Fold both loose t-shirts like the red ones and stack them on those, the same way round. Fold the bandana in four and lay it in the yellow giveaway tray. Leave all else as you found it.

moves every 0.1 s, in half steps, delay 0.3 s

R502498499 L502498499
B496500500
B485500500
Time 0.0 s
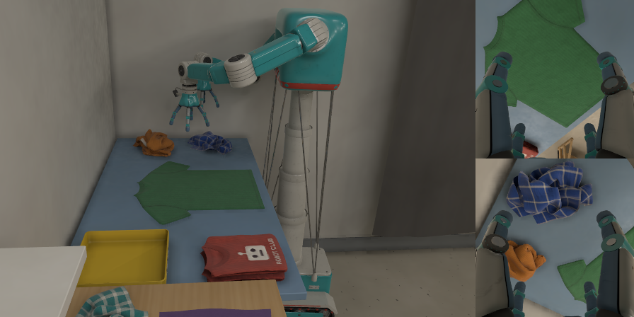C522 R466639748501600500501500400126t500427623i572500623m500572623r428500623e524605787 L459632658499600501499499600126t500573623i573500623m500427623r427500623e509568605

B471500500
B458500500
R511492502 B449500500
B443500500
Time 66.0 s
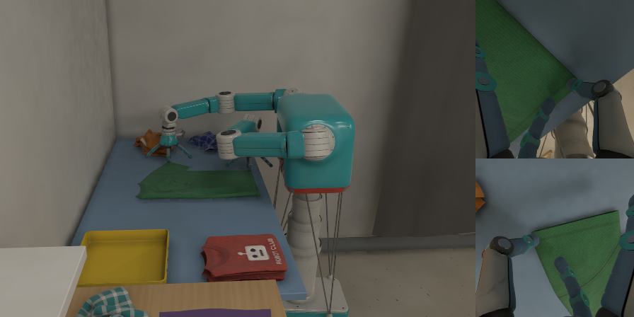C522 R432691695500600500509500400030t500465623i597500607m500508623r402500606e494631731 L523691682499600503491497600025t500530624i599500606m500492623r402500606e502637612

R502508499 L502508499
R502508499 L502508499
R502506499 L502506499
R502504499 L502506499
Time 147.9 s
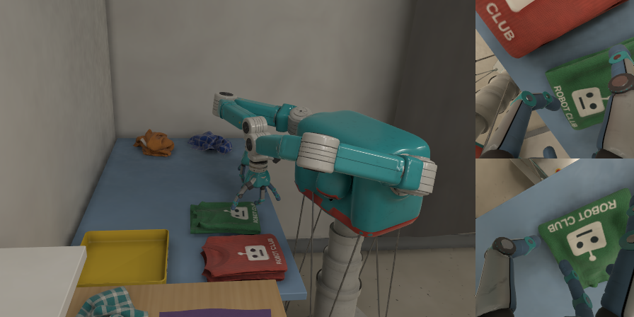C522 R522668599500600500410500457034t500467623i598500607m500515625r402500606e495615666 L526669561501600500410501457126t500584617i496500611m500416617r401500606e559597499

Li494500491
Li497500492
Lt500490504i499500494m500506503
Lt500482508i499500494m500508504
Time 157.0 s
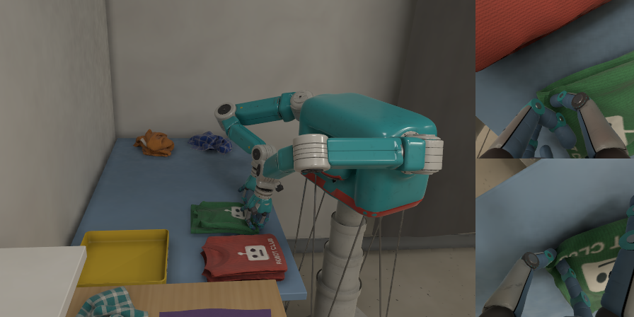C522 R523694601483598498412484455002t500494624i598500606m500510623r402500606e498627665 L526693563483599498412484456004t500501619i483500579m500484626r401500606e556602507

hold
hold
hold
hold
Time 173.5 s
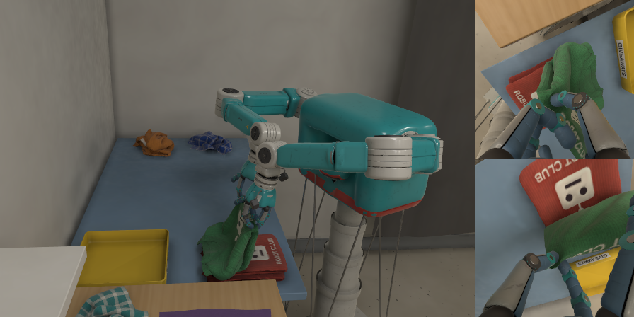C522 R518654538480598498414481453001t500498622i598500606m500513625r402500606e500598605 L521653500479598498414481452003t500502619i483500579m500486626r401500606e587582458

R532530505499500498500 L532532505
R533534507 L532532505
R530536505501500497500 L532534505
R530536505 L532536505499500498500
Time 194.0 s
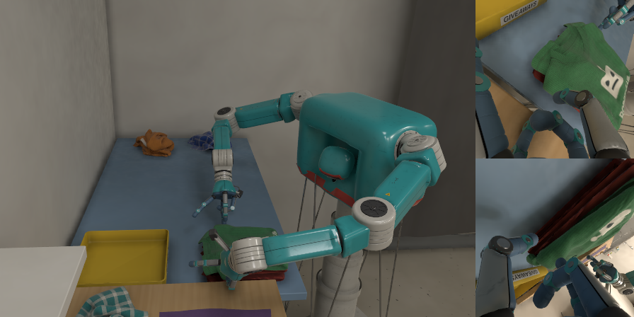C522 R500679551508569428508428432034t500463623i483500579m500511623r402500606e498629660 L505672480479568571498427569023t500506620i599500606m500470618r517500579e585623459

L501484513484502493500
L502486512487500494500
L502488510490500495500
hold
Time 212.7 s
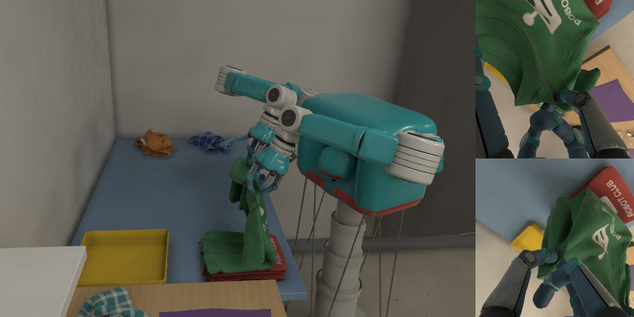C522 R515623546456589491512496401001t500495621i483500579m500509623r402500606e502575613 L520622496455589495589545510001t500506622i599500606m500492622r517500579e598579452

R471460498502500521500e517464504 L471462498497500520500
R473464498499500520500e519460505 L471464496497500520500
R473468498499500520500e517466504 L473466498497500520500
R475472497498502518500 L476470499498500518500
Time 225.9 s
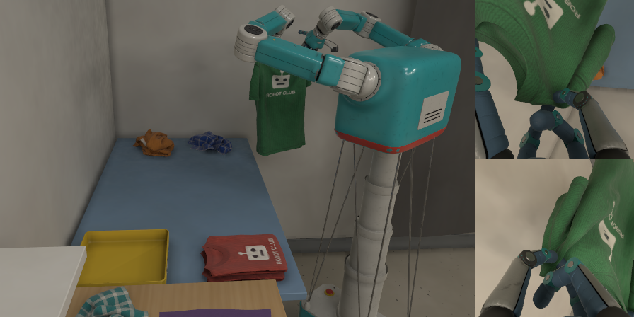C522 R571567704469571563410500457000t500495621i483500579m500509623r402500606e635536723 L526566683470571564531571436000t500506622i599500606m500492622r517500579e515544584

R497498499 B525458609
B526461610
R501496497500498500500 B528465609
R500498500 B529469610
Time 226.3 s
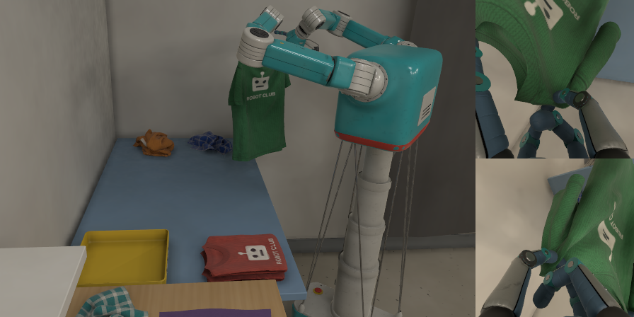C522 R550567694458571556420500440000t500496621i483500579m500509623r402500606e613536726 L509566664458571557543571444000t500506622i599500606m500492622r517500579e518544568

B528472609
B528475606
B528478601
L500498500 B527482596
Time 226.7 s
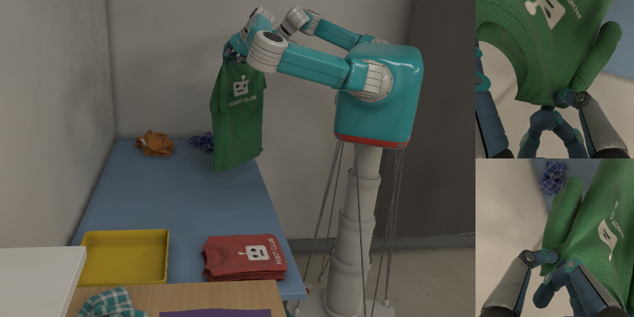C522 R526567676445571544437500422000t500496621i483500579m500509623r402500606e580536723 L494566638445571545555571455000t500506622i599500606m500492622r517500579e525544547

B526484592
B524486586
B522489579
B520491570
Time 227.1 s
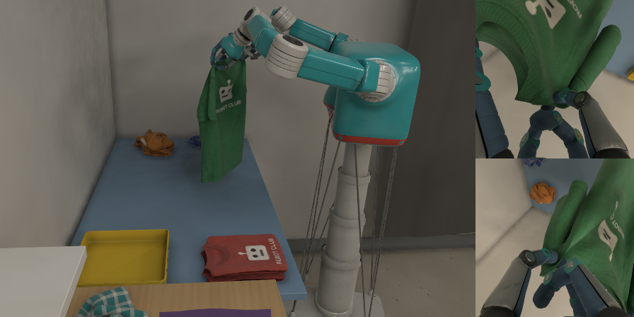C522 R508567655436571530457500410000t500496621i483500579m500509623r402500606e545536711 L485566610436571531564571470000t500506622i599500606m500492622r517500579e539544526

B518493557
B514495545
R501498502500502500500 L501496502 B510496533
R505496502t500506496 B506497519
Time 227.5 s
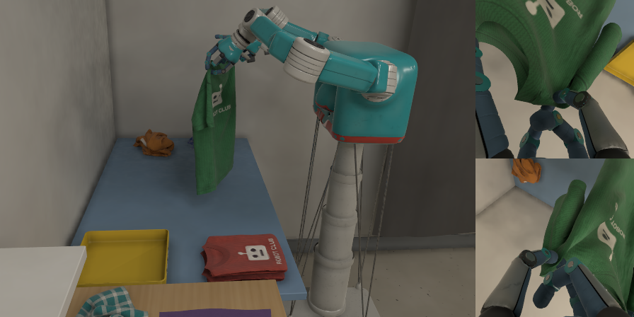C522 R498567638432571519472500404000t500496620i483500579m500510623r402500606e526536700 L483566591432571520568571480000t500506622i599500606m500492622r517500579e550544517

L506494504
hold
R503496503
hold
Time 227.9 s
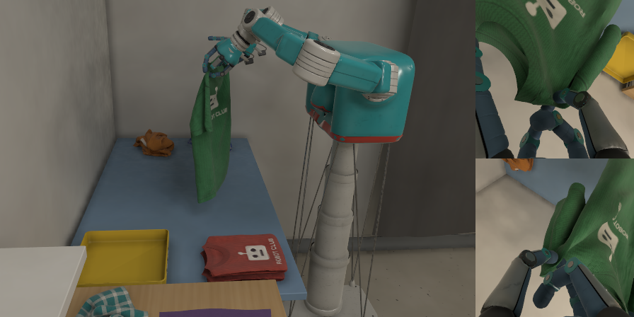C522 R495567632431571516477500403000t500496620i483500579m500510623r402500606e520536694 L483566584431571516569571484000t500506622i599500606m500492622r517500579e554544514

hold
hold
hold
B500500500
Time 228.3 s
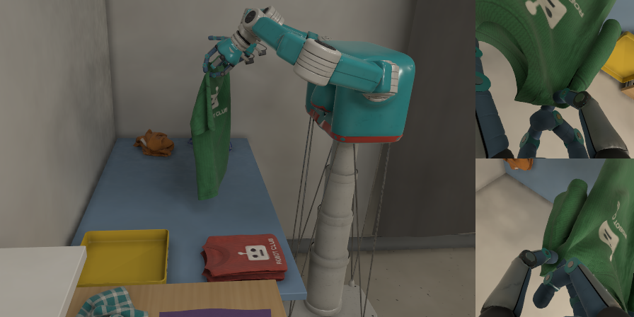C522 R495567632431571516478500403000t500496620i483500579m500510623r402500606e519536695 L483566584431571516569571484000t500506622i599500606m500492622r517500579e554544514

hold
hold
hold
hold
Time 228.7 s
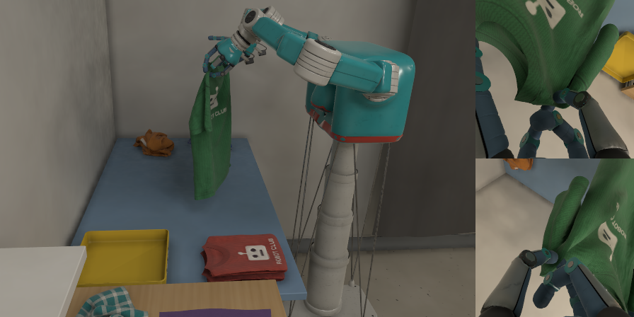C522 R495567632431571516478500403000t500496620i483500579m500510623r402500606e519536695 L483566584431571516569571484000t500506622i599500606m500492622r517500579e554544514

hold
hold
hold
hold
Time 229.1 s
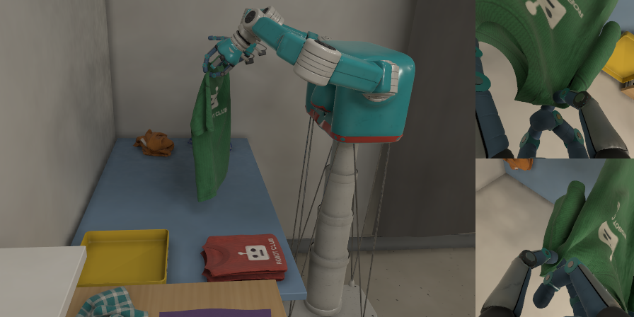C522 R495567632431571516478500403000t500496620i483500579m500510623r402500606e519536695 L483566584431571516569571484000t500506622i599500606m500492622r517500579e554544514

hold
hold
hold
hold
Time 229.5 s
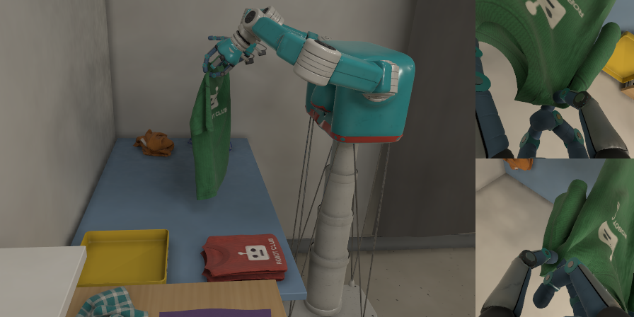C522 R495567632431571516478500403000t500496620i483500579m500510623r402500606e519536695 L483566584431571516569571484000t500506622i599500606m500492622r517500579e554544514

hold
hold
hold
hold
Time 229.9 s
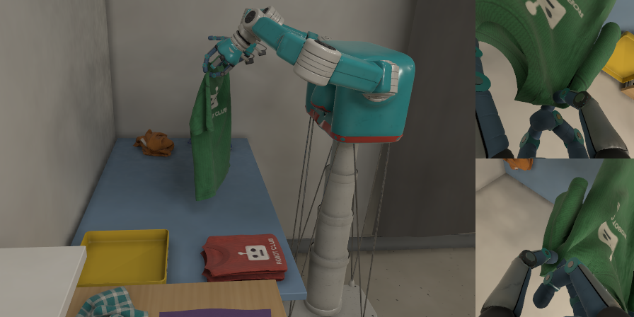C522 R495567632431571516478500403000t500496620i483500579m500510623r402500606e519536695 L483566584431571516569571484000t500506622i599500606m500492622r517500579e554544514

hold
hold
hold
hold
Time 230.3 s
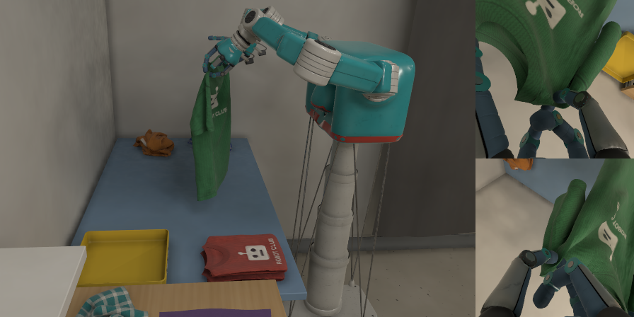C522 R495567632431571516478500403000t500496620i483500579m500510623r402500606e519536695 L483566584431571516569571484000t500506622i599500606m500492622r517500579e554544514

hold
hold
hold
hold
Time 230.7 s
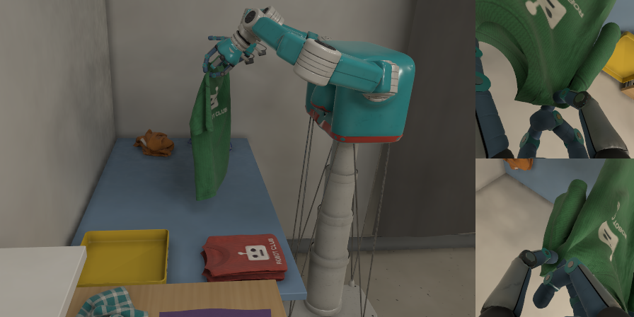C522 R495567632431571516478500403000t500496620i483500579m500510623r402500606e519536695 L483566584431571516569571484000t500506622i599500606m500492622r517500579e554544514

hold
hold
R500498500
R488498502501496502500e502490512 L494496502499496503500
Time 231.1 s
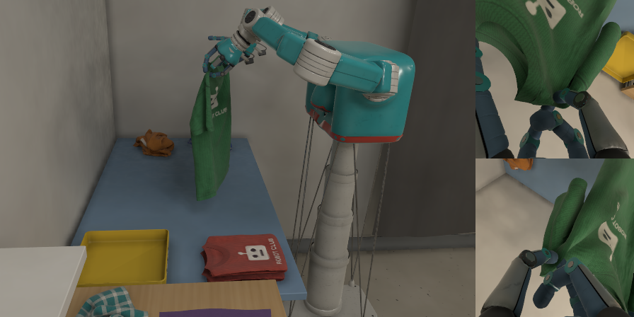C522 R495567632431571516478500403000t500496620i483500579m500510623r402500606e519536695 L483566584431571516569571484000t500506622i599500606m500492622r517500579e554544514

R476498505500490504500e507478523 L486496503500490504500
R467496509500488504500e508474531 L481498505500486506500
R461496511500486504500e508480531 L476498505499486509500
R454498509498484507500e502494533 L471498503499484509500
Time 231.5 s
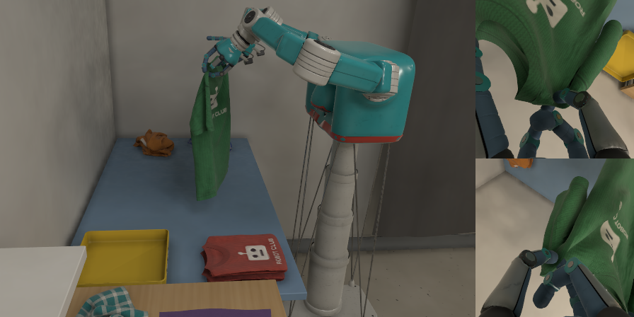C522 R493567632430570514480500402000t500496620i483500579m500510623r402500606e520536695 L482566584430570514569571486000t500506622i599500606m500492622r517500579e554544514

R450500509499484509500e498508533 L467498504499482509500
R444500511500484511500e497512531 L464496506500482511500
R440502511500484511500e496518529 L461500504499482513500
R436502508501484513500e491532527 L458498503499484515500
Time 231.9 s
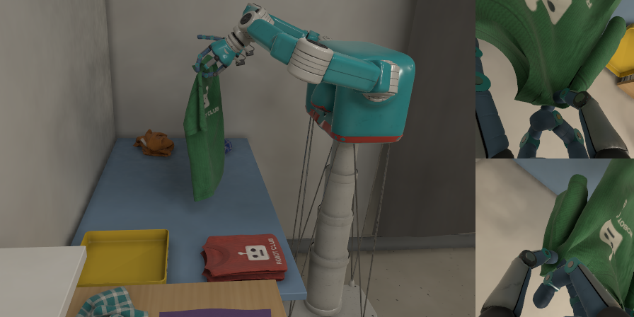C522 R483567634426567506490499400000t500496620i483500579m500510624r402500606e521532702 L476566584425566506566575494000t500506622i599500606m500492622r517500579e551544518

R435502508501486514500e492530524 L457498504499486515500
R432504507501486514500 L452498504499488515500
R429504506499488515500 L449500502500490517500
R429504506499492515500 L447500501500492517500
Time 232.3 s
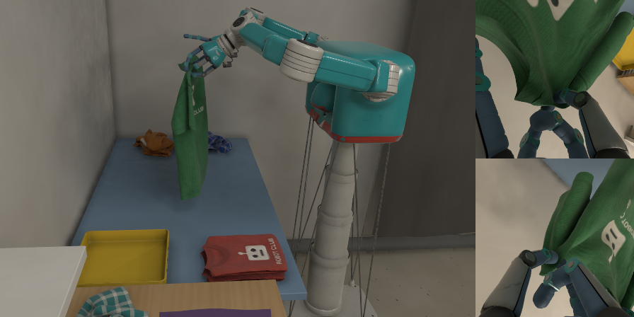C522 R469568636421561498502499400000t500496620i483500579m500510624r402500606e520536708 L466566585419558496558581501000t500506622i599500606m500492622r517500579e546545525

R429504504499494515500 L446502499499496515500
R430506502498496518500 L446502499499498515500
R429508500498498518500 L444504498498500516500
R433510498498500516500 L444506500498500516500
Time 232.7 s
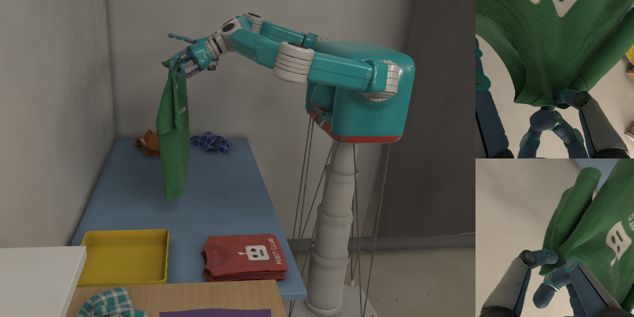C522 R453569637415552492510500400000t500496620i483500579m500510624r402500606e519541711 L454566585413549490548587505000t500506622i599500606m500492622r517500579e542547531

R435510499497500514500 L446510499497500514500
R439512498497500514500e496520478 L448512499499502513500
R442512499499500513500 L450512498499502513500
R447510497499500513500 L451512495498500511500
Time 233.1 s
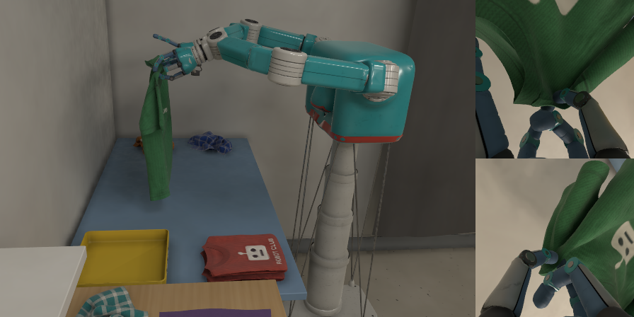C522 R436572637409540490511500401000t500496620i483500579m500510624r402500606e517549707 L440568585408538489537593504000t500506622i599500606m500492622r517500579e538552539

R450512498499500513500 L454512497497500510500
R454514498498500511500 L459510499499500509500
R461512498499500509500 L463510499499500509500
R466508496499500509500 L469508497499500509500
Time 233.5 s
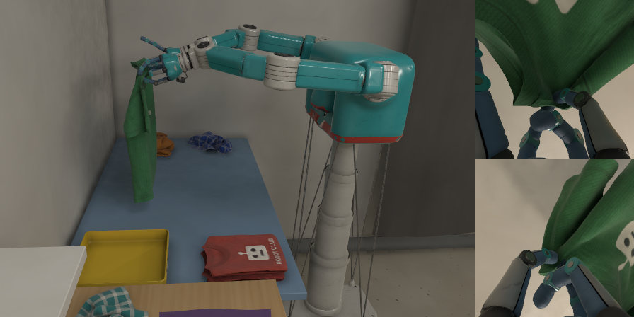C522 R423575637406531489511500401000t500496620i483500579m500510624r402500606e515554701 L428571584405530489530595503000t500506622i599500606m500492622r517500579e536557546

R473506498499500509500 L476506499500500506500e495504532
R485502499 L487500499e499494520
hold
hold
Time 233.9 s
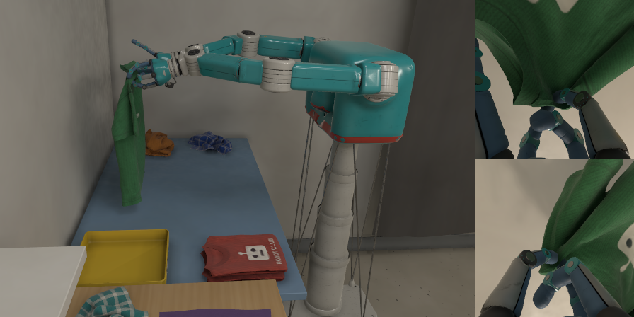C522 R414578636404525489511500401000t500496620i483500579m500510624r402500606e515559695 L420574584404525489525597503000t500506622i599500606m500492622r517500579e534560554

hold
hold
L503498501
hold
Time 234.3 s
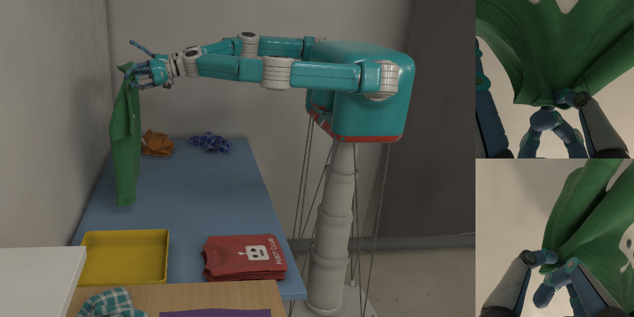C522 R414578636404524489511500401000t500496620i483500579m500510624r402500606e515559694 L420574584404524489524597503000t500506622i599500606m500492622r517500579e534559555

R503494501 L503498501
hold
hold
hold
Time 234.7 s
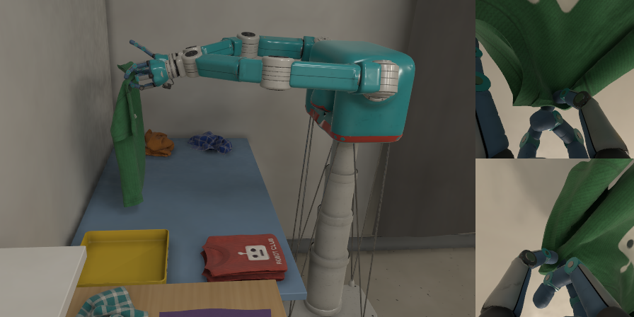C522 R414578636404524489511500401000t500496620i483500579m500510624r402500606e515559694 L420574584404524489524597503000t500506622i599500606m500492622r517500579e534559555

hold
hold
hold
hold
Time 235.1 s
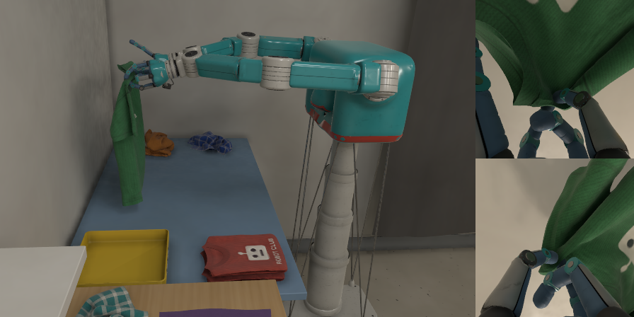C522 R414578636404524489511500401000t500496620i483500579m500510624r402500606e515559694 L420574584404524489524597503000t500506622i599500606m500492622r517500579e534559555

hold
hold
hold
hold
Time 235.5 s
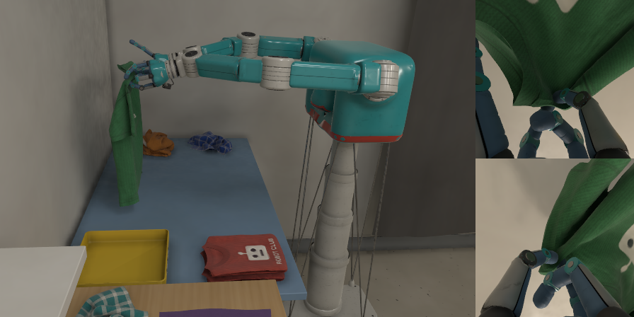C522 R414578636404524489511500401000t500496620i483500579m500510624r402500606e515559694 L420574584404524489524597503000t500506622i599500606m500492622r517500579e534559555

hold
hold
hold
hold
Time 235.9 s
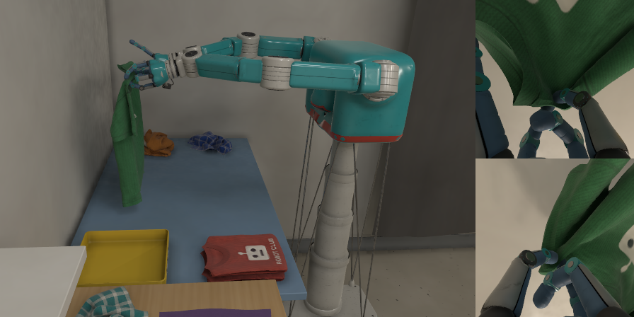C522 R414578636404524489511500401000t500496620i483500579m500510624r402500606e515559694 L420574584404524489524597503000t500506622i599500606m500492622r517500579e534559555

hold
hold
hold
hold
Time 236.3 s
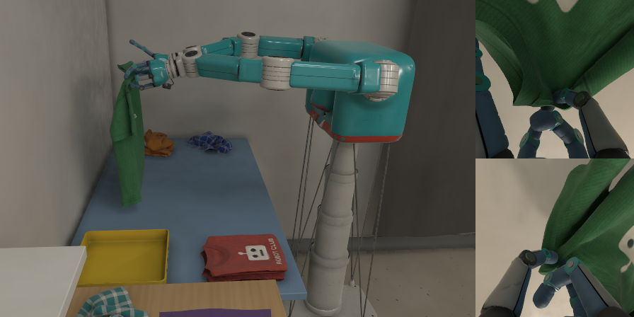C522 R414578636404524489511500401000t500496620i483500579m500510624r402500606e515559694 L420574584404524489524597503000t500506622i599500606m500492622r517500579e534559555

hold
hold
hold
hold
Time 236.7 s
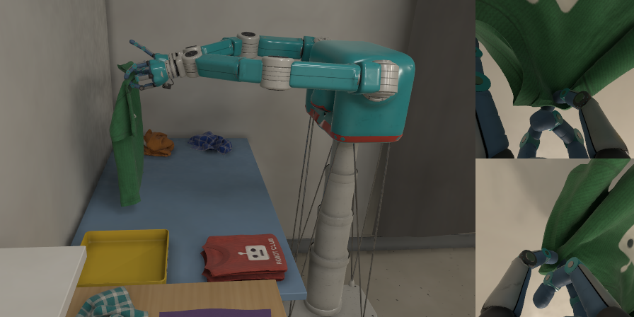C522 R414578636404524489511500401000t500496620i483500579m500510624r402500606e515559694 L420574584404524489524597503000t500506622i599500606m500492622r517500579e534559555

hold
R504510499 L504510500
R504524499 L505524502e499502503
R504532499 L504532500
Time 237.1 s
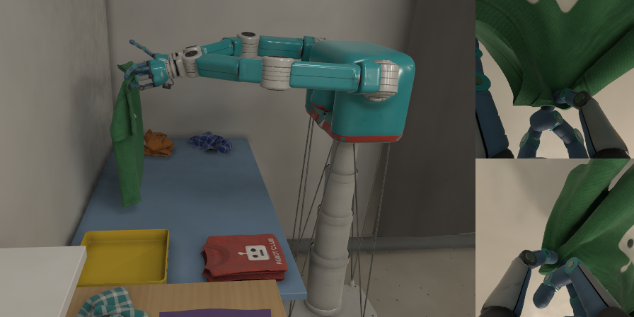C522 R414578636404524489511500401000t500496620i483500579m500510624r402500606e515559694 L420574584404524489524597503000t500506622i599500606m500492622r517500579e534559555

R504532500 L505530502499502503500
R507528502 L510532503
R511528502 L513528501500500500500e501506491
R519528504499500498500 L520526501501500497500e499496487
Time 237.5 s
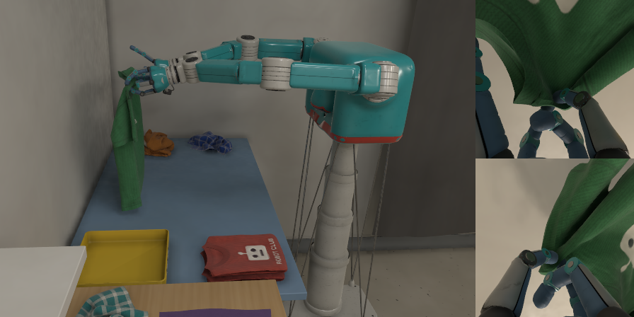C522 R414584636404524489511500401000t500496620i483500579m500510624r402500606e515562694 L420580584404524489524597503000t500506622i599500606m500492622r517500579e534560555

R526526505 L529526504500500496500e502498478
R536528505500500496500 L540528504500500496500e503500469
R545526504502500493500 L547528505500500494500
R552524506502500493500 L556526506502500493500
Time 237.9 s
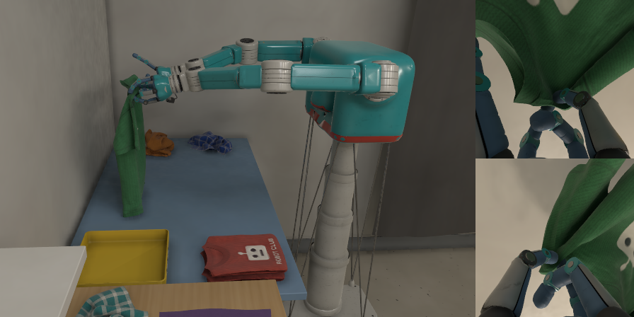C522 R417591636404525489511500401000t500496620i483500579m500510624r402500606e515565696 L423587585404525489525597503000t500506622i599500606m500492622r517500579e535561553

R559526507502500493500 L563526508501500491500
R566526509501500491500e501498536 L569526507501500491500
R572526508501500491500 L574528508501498491500
R575528510501500491500 L576530509502498489500
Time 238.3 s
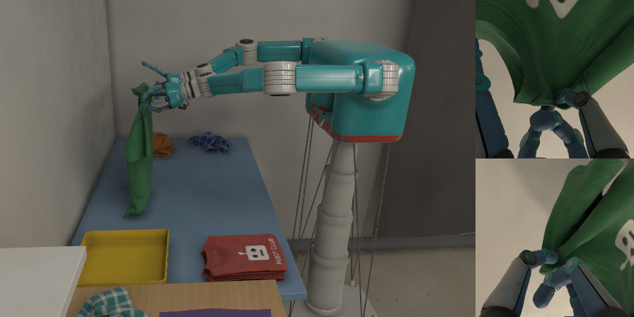C522 R428598637405530489511500401000t500496620i483500579m500510624r402500606e515567704 L435595586405530490530595503000t500506622i599500606m500492622r517500579e536561543

R575530510500500489500 L575532510502500489500
R570532509502500489500 L569536507501500491500
R565536507503500490500 L565540507501500491500
R560542507501500491500 L560544507501500491500
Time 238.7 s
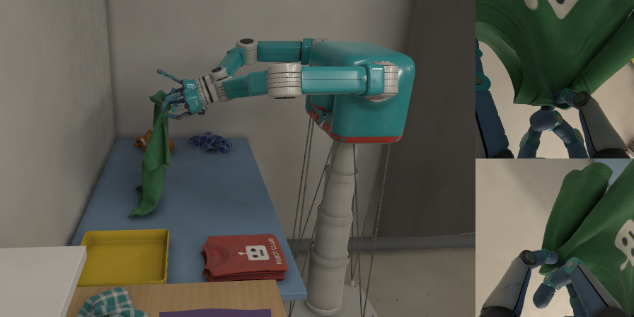C522 R444605639408537489511500401000t500496620i483500579m500510624r402500606e516568712 L451602588408538490538593504000t500506622i599500606m500492622r517500579e539561536

R559544507501500491500e503516507 L559548509501500491500
R559546507501500491500 L559548509501500491500
R559548507502500493500 L560552507501500491500
R559550507501500491500 L559554507501500491500
